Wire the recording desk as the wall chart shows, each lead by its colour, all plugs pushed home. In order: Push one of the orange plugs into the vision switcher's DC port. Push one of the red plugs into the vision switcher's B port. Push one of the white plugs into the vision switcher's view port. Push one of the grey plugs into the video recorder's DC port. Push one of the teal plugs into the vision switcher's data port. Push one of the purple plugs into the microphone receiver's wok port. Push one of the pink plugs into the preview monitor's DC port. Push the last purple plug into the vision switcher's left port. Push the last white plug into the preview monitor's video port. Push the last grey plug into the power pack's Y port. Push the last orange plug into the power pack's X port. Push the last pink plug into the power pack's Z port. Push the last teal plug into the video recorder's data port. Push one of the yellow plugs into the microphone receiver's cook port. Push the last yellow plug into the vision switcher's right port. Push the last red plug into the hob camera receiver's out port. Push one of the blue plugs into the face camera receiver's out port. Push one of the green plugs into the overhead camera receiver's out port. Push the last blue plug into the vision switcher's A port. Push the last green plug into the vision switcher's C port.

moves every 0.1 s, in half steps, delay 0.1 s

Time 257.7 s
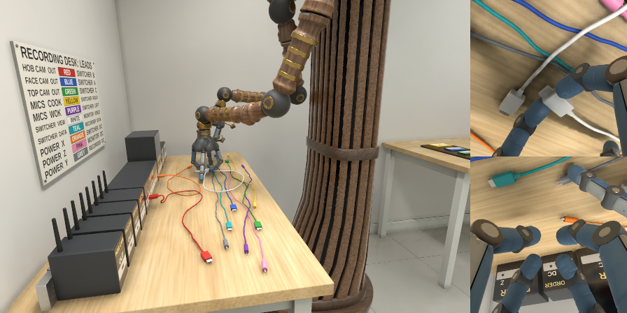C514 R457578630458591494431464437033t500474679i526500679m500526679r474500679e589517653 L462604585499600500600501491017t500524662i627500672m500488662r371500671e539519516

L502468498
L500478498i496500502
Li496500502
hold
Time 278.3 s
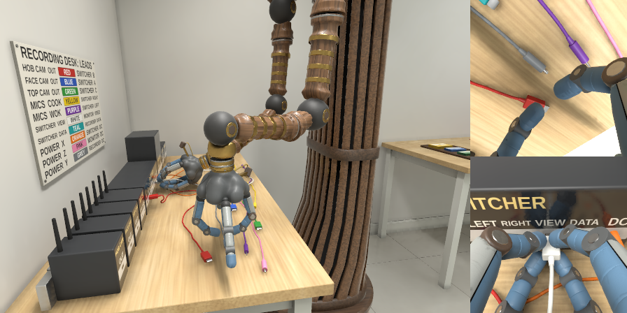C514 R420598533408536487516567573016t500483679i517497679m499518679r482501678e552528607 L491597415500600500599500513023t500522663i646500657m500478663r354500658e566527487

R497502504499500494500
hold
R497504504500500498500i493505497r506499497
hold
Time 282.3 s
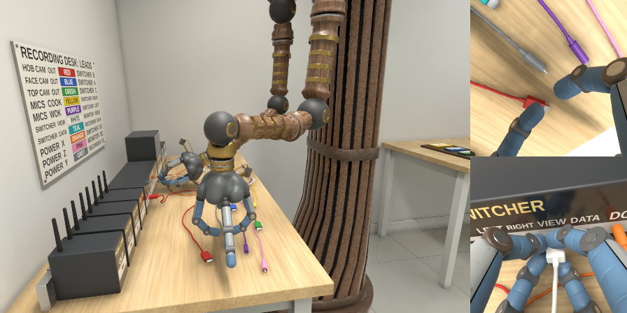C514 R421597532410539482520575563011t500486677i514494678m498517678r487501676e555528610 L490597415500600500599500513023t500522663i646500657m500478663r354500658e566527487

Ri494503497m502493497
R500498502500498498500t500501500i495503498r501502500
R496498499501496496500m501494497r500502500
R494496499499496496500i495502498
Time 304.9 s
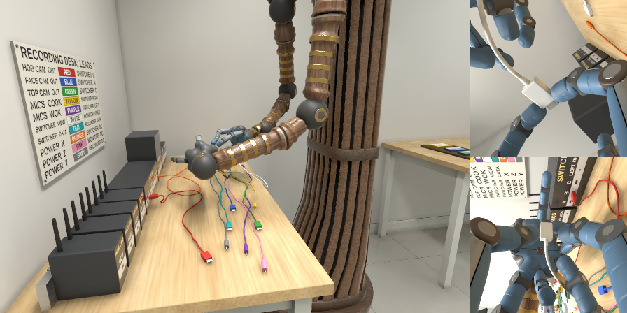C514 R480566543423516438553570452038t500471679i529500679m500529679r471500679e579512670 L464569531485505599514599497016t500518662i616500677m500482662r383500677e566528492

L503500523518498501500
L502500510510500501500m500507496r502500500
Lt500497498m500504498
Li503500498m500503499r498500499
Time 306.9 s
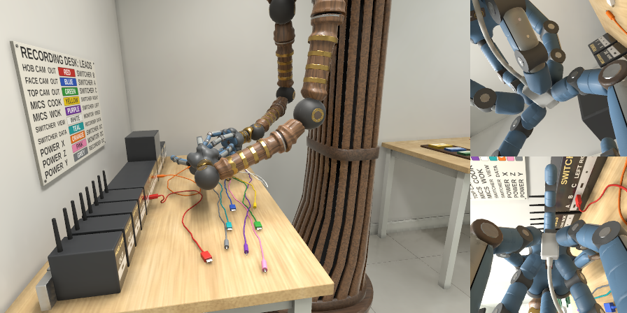C514 R470567535424515437553571453034t500473679i526500679m500526679r474500679e574517662 L464569535484492599513599510017t500518663i624500673m500481663r376500673e564527492

R502498500496500499500i501500500
R502498500494502499500t500504500i497500500m500497500r502500500
R502500500496502499500t500506500i495500500m500494500r508500500
R502498498498500500500t500506500r510500500
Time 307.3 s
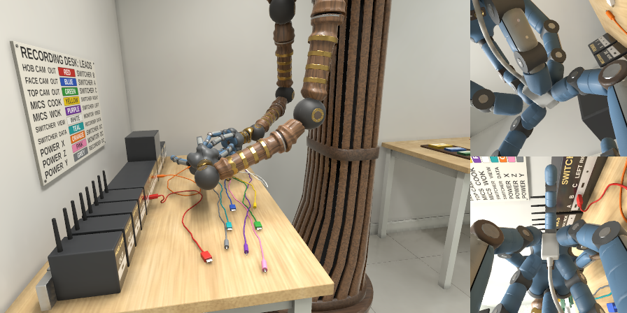C514 R470567535423514437553569450031t500475679i525500679m500526679r474500679e573517662 L464569535484493599513599510017t500518663i624500673m500481663r376500673e564527492

Rt500506500i494500500m500494500r505500500
Rt500505500i494500500m500494500
Rt500502499i495500499m500498499r502500499
Rt500505497i492501496m500492496r508500497 Lt500497498i499500501m500506496r501500501
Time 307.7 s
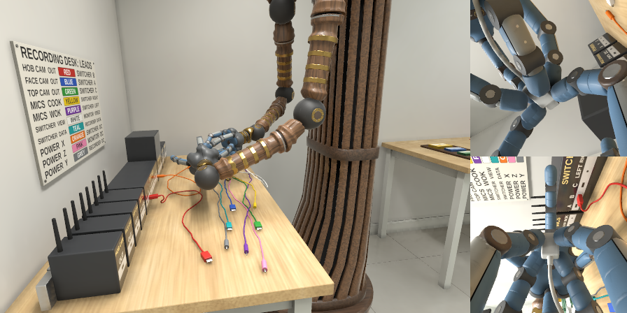C514 R470567536423514437553569450021t500481680i522499681m499521681r480500679e573517662 L464569534484493599513599509017t500518662i624500673m500481663r376500673e564527492

Rt500508496i489501494m501489494r512500495 Li496500502r504500502
Rt500507497i490501495m501490496r510500496
Rt500507497i490501495m501490496r509500496 Li495500502r504500502
Lt500496498i496500502m499507495r504500502
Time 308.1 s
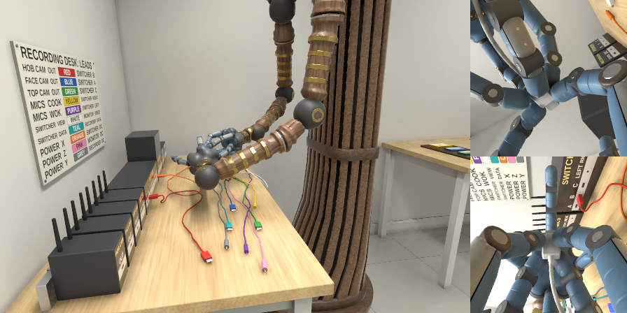C514 R470567535423514437553569450018t500482679i521499680m499519679r483501679e573517662 L464569535484493599513599509016t500518662i620500675m500482662r380500675e564527492

Lt500495497m499508494
Li498500501m499509494r503500501
Li498500501
R502500500
R501500504
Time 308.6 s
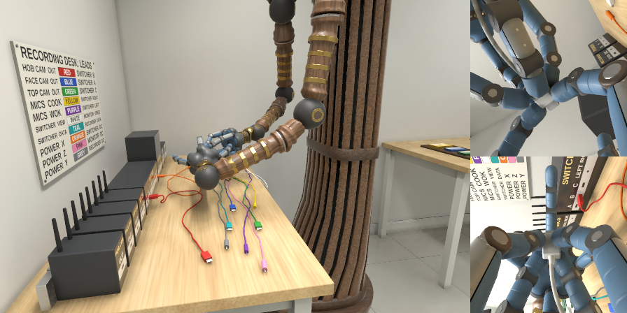C514 R470567535423513437553569450017t500482679i520498679m499518679r483501679e573517662 L464569535484493599513599509016t500517662i616500677m500482662r384500677e564527492

R499500506
Lt500496498m499506497r501500500
Lt500497498m499505497
Lt500496497m499506496
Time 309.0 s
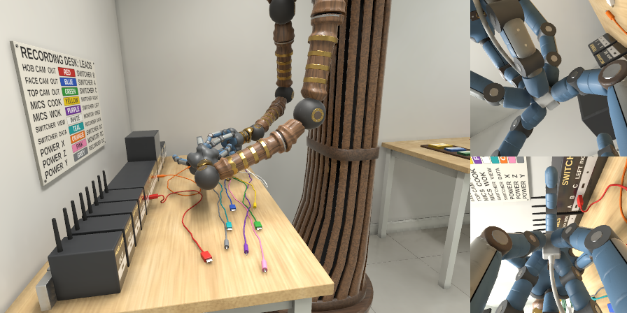C514 R470567536423513437553569450017t500482679i519498679m499518679r483501679e573517663 L464569535484493599513599509016t500518663i616500677m500482662r385500677e564527492

Lm499507495r499500500
Lt500496497m500506496
Lt500499499m500502499r501500500
Lt500501500m500499500r501500500
Lt500501500m500498500
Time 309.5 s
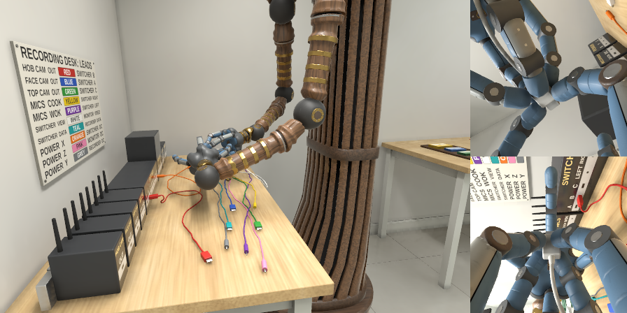C514 R470567536423513437553569450017t500482679i519498679m499518679r483501679e572517663 L464569535484492598513599510017t500518663i616500677m500482662r385500677e564527492

Lt500502500m500498500
Lt500502500m500497500
R502498500 Lt500506500i509500496m500494500r491500496
Lt500507499i519500490r484500492
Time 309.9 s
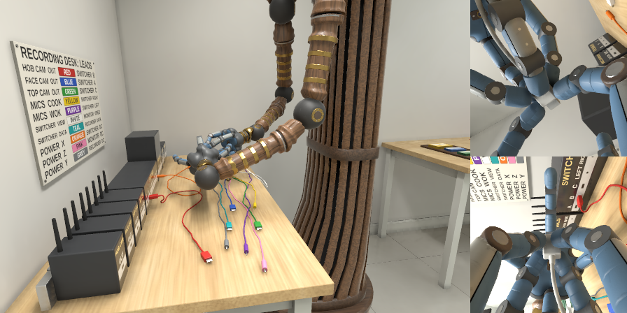C514 R470567536423513437553569450016t500483679i519498679m499518679r484502678e572517663 L464569535484492598513599510022t500521663i616500677m500480663r385500677e564527492

Lt500504499i519500489r478500488
Lt500501500i515500490r484500490
Li510500492r486500490
Li510500492m500499500r491500492
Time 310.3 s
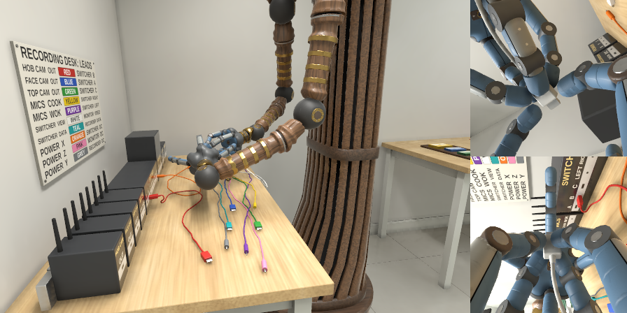C514 R470567536423513437553569450016t500483679i519498679m499518679r484502678e573517663 L464568535484492599513599510033t500527662i636500666m500475662r364500666e564527492

L503500496t500497500i507500494m500502500r493500494
L504500484t500499500m500501500
R500500500 L507500467t500497498i499500501m500504498r502500502
R492502499507502507500 L512502445496498499500t500499500i501500499m500500501r499500499
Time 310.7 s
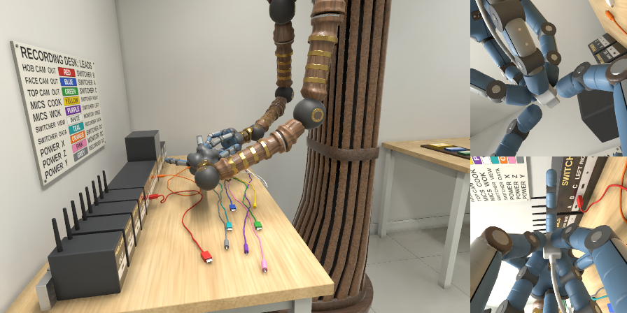C514 R470567536423513437553569450016t500483679i519498679m499518679r484502678e573517663 L464569533484493598513599510030t500525663i645500659m500475663r355500658e564527492

R480506497516504513500 L517502428492496497500t500498499i501500499m500502499r501500501
R470508496524506516500 L525502415483494493500t500499501i502500498m500501501r498500498
R466510497528508518500 L530500407475490488500m500502499r499500499
R470510498526508516500 L528498407472486486500t500498499i499500501m500504498r505500504
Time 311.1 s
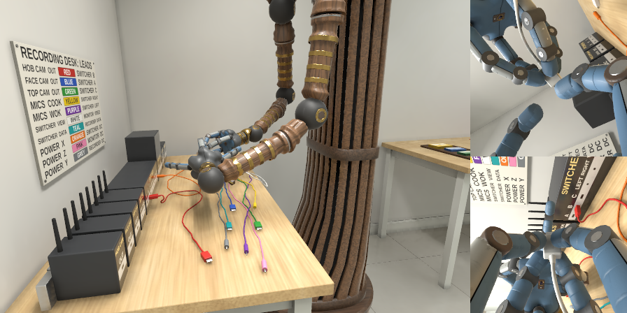C514 R465568536421514441546578457016t500483679i519498679m499518679r484502678e574519658 L468570519481500598515599503026t500523662i643500660m500477662r355500659e567527491

R478508501521506511500 L523496412470486483500t500499500i503500497m500501500r499500500
R482508501517504509500 L516494421472486482500t500498499i501500499m500503499r502500502
R482506499517504509500 L509494427475484480500t500500501i503500497m500499501r497500498
R482506499517504509500 L502494432475482480500i504500496m500499501
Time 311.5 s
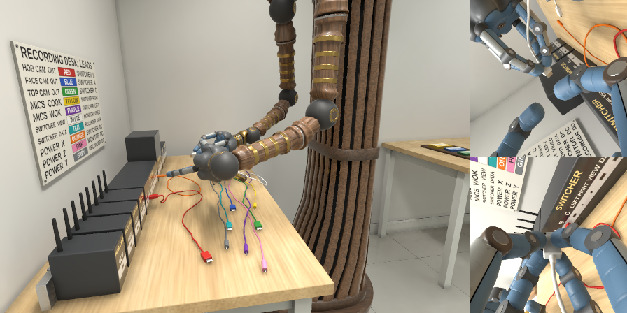C514 R459571536416515447535589470016t500483679i519498679m499518679r484502678e576522649 L472570497471526592530594483022t500521662i642500661m500480661r356500659e576528491

R482506501517504509500 L498494433477482480500r498500498
R482506501517504507500 L493494436479480481500m500499501
R484506500517504507500 L491494440479478481500i505500496
R484508500517504507500 L491494440479478479500
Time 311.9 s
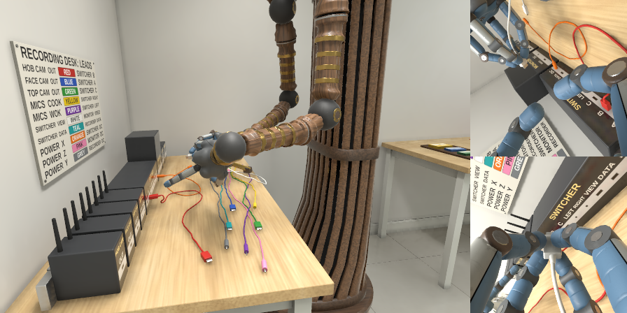C514 R455572536414516451529594480015t500483679i519498679m499518679r484502678e576523646 L471570483465544583545585474023t500522663i642500661m500479662r355500658e577528491

R484508502519504507500 L491496440479478479500
R484508502519504507500 L488498442481476481500i501500499
R484508502519504507500 L488502444481476481500
R478510499525504508500 L490506442481476481500
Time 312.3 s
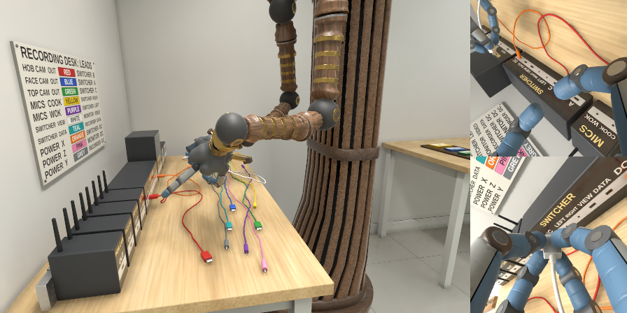C514 R451574536412518456524597493015t500483679i519498679m499518679r484502678e576524641 L469570469460561568563572472024t500522663i647500657m500479663r354500657e575528490

R472514500531506509500 L495508441481474481500
R469518502535506507500 L499514441481474481500
R472518498537506508500 L503518442481476481500
R474518498538504506500 L507522440481476479500
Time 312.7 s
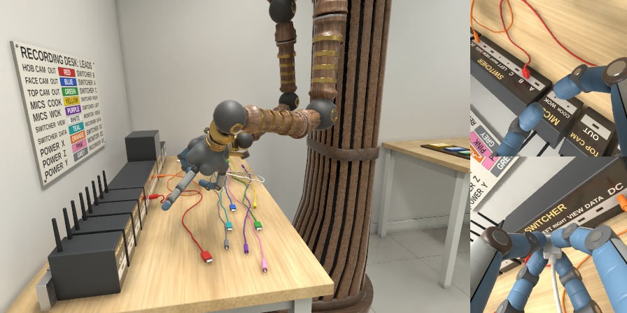C514 R445578536409521464517597514015t500483679i519498679m499518679r484502678e573526634 L467573455459576551578558476024t500522663i647500657m500478663r354500657e573528489

R474518498536504503500 L511524441481476479500
R474518500536504501500 L517528442481476477500
R478520499538502502500 L525532441481478477500
R478520497536500499500 L531536442481480475500
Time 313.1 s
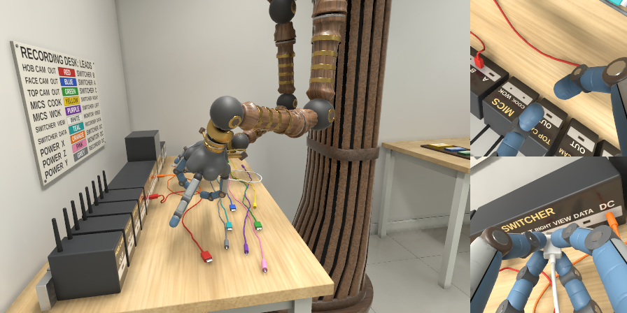C514 R438582536407527474515590540015t500483679i519498679m499518679r484502678e569527627 L469579441465588533590542485024t500522663i647500657m500478663r354500657e570528489

R480520497537500497500 L537538443480480475500
R480520497537500497500 L541538443480482473500
R480522497535500497500 L547538444480484473500
R474526496525500496500 L550536447480484471500
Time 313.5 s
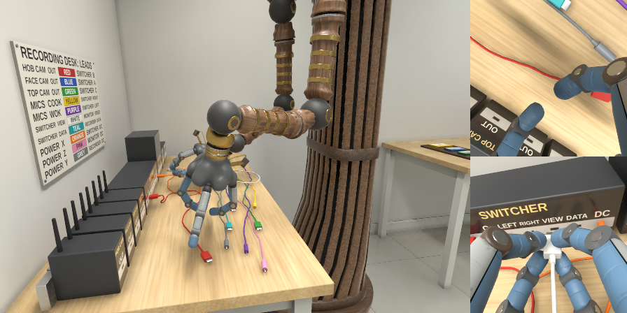C514 R433587535408534482515575564015t500483679i519498679m499518679r484502678e564528620 L477588427479596516597523494024t500522663i647500657m500478663r354500657e568527488

R468530495515498496500 L554534451480486471500
R470528498 L544524462483490477500
R480520499502500500500 L532514474488494484500
R492508501500500500500 L518506490493496491500
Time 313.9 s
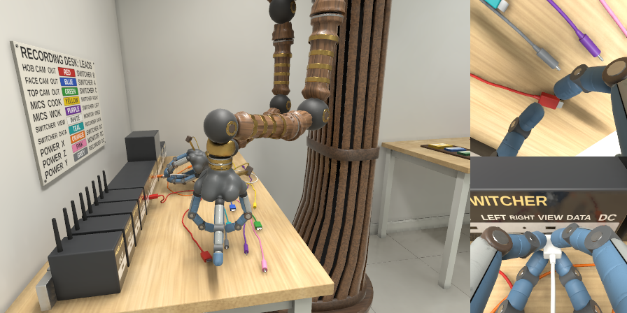C514 R427594534408538486516566574015t500483679i519498679m499518679r484502678e558528613 L488595416496600502600504503024t500522663i647500657m500478663r354500657e565527487

L508500499
hold
R502498502
hold
